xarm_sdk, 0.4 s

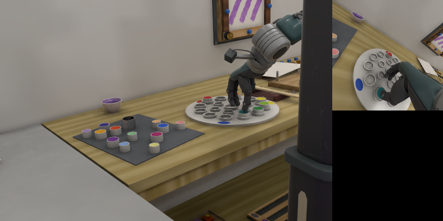R 377 -154 42, 7 2 -100, 99 -8 6, 34, tips 14 22 124, 24 72 125, 7 72 125, -10 40 66, -21 39 59. Base. Camera -470 439 372, 87 -37 -31, -41 -91 -7
arm.set_servo_cartesian([377.5, -153.5, 42.4, 176.3, -1.6, 85.6])
arm.set_gripper_position(305)
arm.move_thumb(13.7, 22.4, 123.5)
arm.move_index(23.5, 71.6, 125.3)
arm.move_middle(6.5, 72.1, 125.2)
arm.move_ring(-9.7, 40.2, 65.8)
arm.move_little(-21.2, 38.9, 59.3)
base.move(0.0, 0.0, 0.0)

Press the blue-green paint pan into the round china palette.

arm.set_servo_cartesian([382.9, -148.5, 58.5, 175.0, -0.6, 85.4])
arm.set_gripper_position(300)
arm.move_thumb(15.6, 21.6, 125.1)
arm.move_index(23.6, 70.6, 125.3)
arm.move_middle(6.7, 71.6, 125.2)
arm.move_ring(-9.7, 40.2, 65.1)
arm.move_little(-20.7, 38.9, 59.1)
base.move(0.2, 0.0, 0.0)
